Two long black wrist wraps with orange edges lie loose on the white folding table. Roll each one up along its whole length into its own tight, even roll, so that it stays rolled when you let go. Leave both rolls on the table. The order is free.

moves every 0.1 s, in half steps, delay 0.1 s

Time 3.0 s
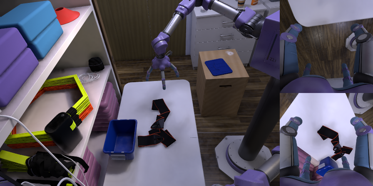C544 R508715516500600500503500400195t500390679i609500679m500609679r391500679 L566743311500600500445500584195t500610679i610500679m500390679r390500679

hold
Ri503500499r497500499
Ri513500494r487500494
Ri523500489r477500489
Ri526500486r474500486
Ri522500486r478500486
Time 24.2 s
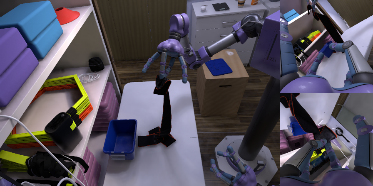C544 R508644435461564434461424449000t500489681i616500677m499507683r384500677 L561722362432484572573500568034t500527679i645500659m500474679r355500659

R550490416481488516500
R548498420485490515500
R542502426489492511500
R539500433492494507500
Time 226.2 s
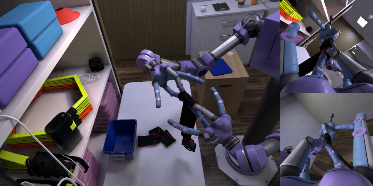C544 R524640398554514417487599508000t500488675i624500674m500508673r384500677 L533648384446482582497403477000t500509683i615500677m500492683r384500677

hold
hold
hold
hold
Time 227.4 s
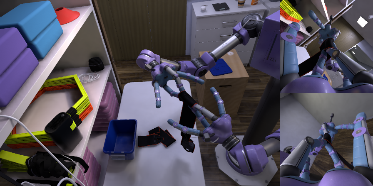C544 R524640398554514417487599508000t500488675i624500674m500508673r384500677 L533648384446482582497403477000t500509683i615500677m500492683r384500677

hold
hold
hold
hold
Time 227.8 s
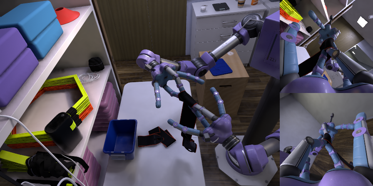C544 R524640398554514417487599508000t500488675i624500674m500508673r384500677 L533648384446482582497403477000t500509683i615500677m500492683r384500677

hold
hold
hold
hold
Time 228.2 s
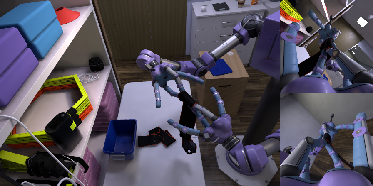C544 R524640398554514417487599508000t500488675i624500674m500508673r384500677 L533648384446482582497403477000t500509683i615500677m500492683r384500677

hold
hold
hold
hold
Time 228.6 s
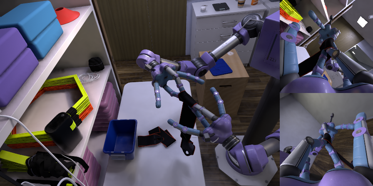C544 R524640398554514417487599508000t500488675i624500674m500508673r384500677 L533648384446482582497403477000t500509683i615500677m500492683r384500677

hold
hold
hold
hold
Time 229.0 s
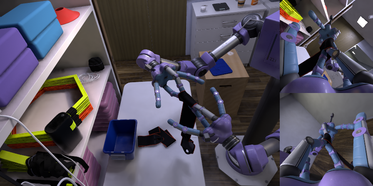C544 R524640398554514417487599508000t500488675i624500674m500508673r384500677 L533648384446482582497403477000t500509683i615500677m500492683r384500677

hold
hold
hold
hold
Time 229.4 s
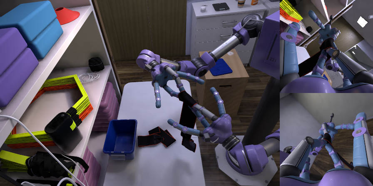C544 R524640398554514417487599508000t500488675i624500674m500508673r384500677 L533648384446482582497403477000t500509683i615500677m500492683r384500677

hold
hold
hold
hold
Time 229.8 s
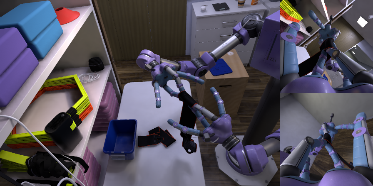C544 R524640398554514417487599508000t500488675i624500674m500508673r384500677 L533648384446482582497403477000t500509683i615500677m500492683r384500677

hold
hold
hold
hold
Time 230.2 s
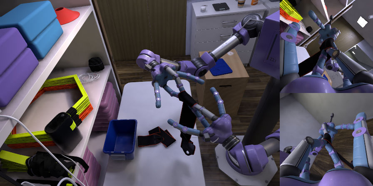C544 R524640398554514417487599508000t500488675i624500674m500508673r384500677 L533648384446482582497403477000t500509683i615500677m500492683r384500677

hold
hold
hold
hold
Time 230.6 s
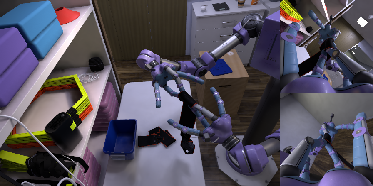C544 R524640398554514417487599508000t500488675i624500674m500508673r384500677 L533648384446482582497403477000t500509683i615500677m500492683r384500677

hold
hold
hold
hold
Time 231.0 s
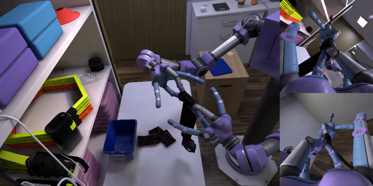C544 R524640398554514417487599508000t500488675i624500674m500508673r384500677 L533648384446482582497403477000t500509683i615500677m500492683r384500677

hold
hold
hold
hold
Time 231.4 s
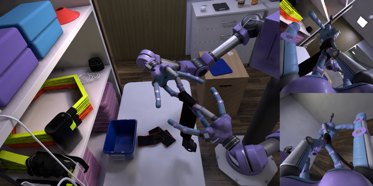C544 R524640398554514417487599508000t500488675i624500674m500508673r384500677 L533648384446482582497403477000t500509683i615500677m500492683r384500677

hold
hold
hold
hold
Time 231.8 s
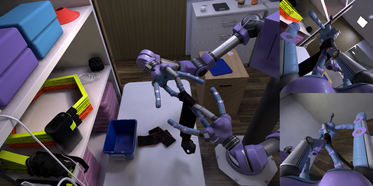C544 R524640398554514417487599508000t500488675i624500674m500508673r384500677 L533648384446482582497403477000t500509683i615500677m500492683r384500677

hold
hold
hold
hold
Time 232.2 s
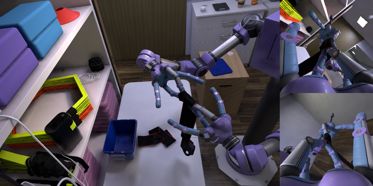C544 R524640398554514417487599508000t500488675i624500674m500508673r384500677 L533648384446482582497403477000t500509683i615500677m500492683r384500677

hold
hold
Ri506500496m500501501r499500499
Rt500497501m500504502r490500495
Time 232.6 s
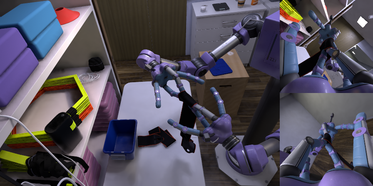C544 R524640398554514417487599508000t500488675i624500674m500508673r384500677 L533648384446482582497403477000t500509683i615500677m500492683r384500677

Rt500493503i512500491m500510504r477500486
Rt500491504i519500486m500513505r478500486
Rt500492503r484500489
Rt500494502r490500492
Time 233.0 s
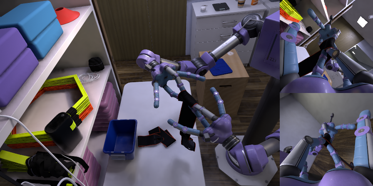C544 R524640398554514417487599508014t500482678i631500670m500516677r366500667 L533648384446482582497403477000t500509683i615500677m500492683r384500677

Rt500496501i508500493r493500495
Rr495500496
Rr497500498
Rt500499500
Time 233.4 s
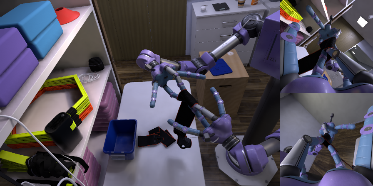C544 R524640398554514417487599508025t500477679i644500659m500521679r355500659 L533648384446482582497403477000t500509683i615500677m500492683r384500677

hold
hold
Rt500501500
hold
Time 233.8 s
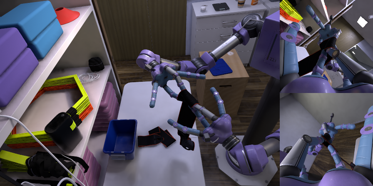C544 R524640398554514417487599508026t500476679i645500659m500521679r354500658 L533648384446482582497403477000t500509683i615500677m500492683r384500677

hold
R498502500
R495504508
R489506517
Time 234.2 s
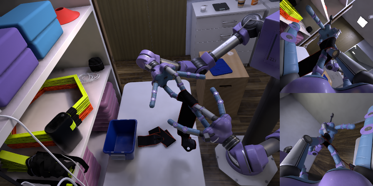C544 R524641398554514417487599508024t500478679i645500659m500522679r354500658 L533648384446482582497403477000t500509683i615500677m500492683r384500677

R484508525
R480510530
R480512532
R480510530498498502500t500501499m500499499
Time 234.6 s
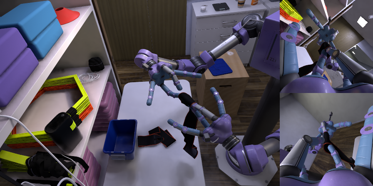C544 R520642404554514417487599508024t500478679i645500659m500522679r354500658 L533648384446482582497403477000t500509683i615500677m500492683r384500677

R487508517487496519500t500504498i500500499m500494497r501500501
R494508506475494538500t500501500i501500499m500499500r500500499
R500510500463490559500t500502499i501500499m500496498r501500501
R500510500454488572500t500504498i499500501m500494497r504500503
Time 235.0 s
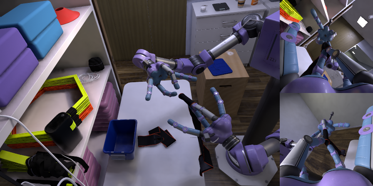C544 R518644407554513417468595494020t500480678i642500661m500519678r356500659 L533648384446482582497403477000t500509683i615500677m500492683r384500677

R500510500450488578500t500506497i494500505m500491496r507500506
R498510502448488578500i491500507m500494497r509500507
R498510502448486578500i491500507r508500506
R498512500448486578500t500495503i506500495m500508504r492500493
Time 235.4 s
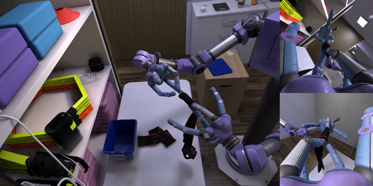C544 R518646408554513417426554461006t500485675i636500666m500511674r364500666 L533648385446482582497403477000t500509683i615500677m500492683r384500677

R500510500448488580500i508500494m500509505r490500492
R500510500450488578500i507500494r490500491
R500510502450488578500i506500495
R498510500448486578500
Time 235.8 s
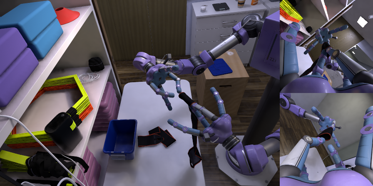C544 R518649408554513417418488445019t500480678i641500662m500519678r356500659 L533648385446482582497403477000t500509683i615500677m500492683r384500677

R498510500448486580500r495500496
R500510500450488580500r495500496
R500510502450488578500i501500499
R498510502448488578500
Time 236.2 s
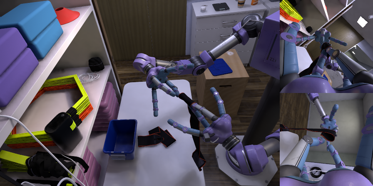C544 R518651408554514417449427455020t500480679i645500658m500520679r355500659 L533648384446482582497403477000t500509683i615500677m500492683r384500677

R498512500448486578500
R500512500450486578500
R500510500450488578500
R498510502448488578500
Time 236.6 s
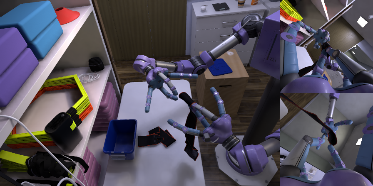C544 R517653408554513417497402482020t500480679i646500658m500520679r354500658 L533648384446482582497403477000t500509683i615500677m500492683r384500677

R498510502448488578500
R500510500455490568500
R500508500464492555500
R500504500479494534500
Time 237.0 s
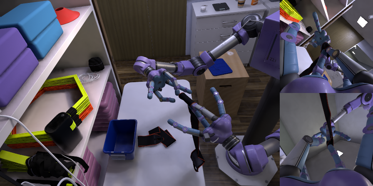C544 R517655408554513417554419522020t500480679i646500657m500520679r354500657 L533648384446482582497403477000t500509683i615500677m500492683r384500677

R500502500493498513500
R500500500
hold
hold
